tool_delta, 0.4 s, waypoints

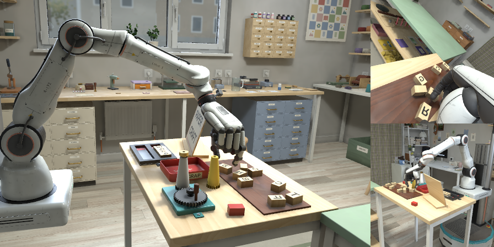R 153 375 1046, 0 100 0, 71 0 -71, 34, tips 22 28 176, 22 105 178, 9 62 106, -14 57 94, -31 56 84. Camera 435, 1 24 97, 100 -3 0

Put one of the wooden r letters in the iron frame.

R501499521500501500495t500504500i500498500m500500500r500500500l500500500
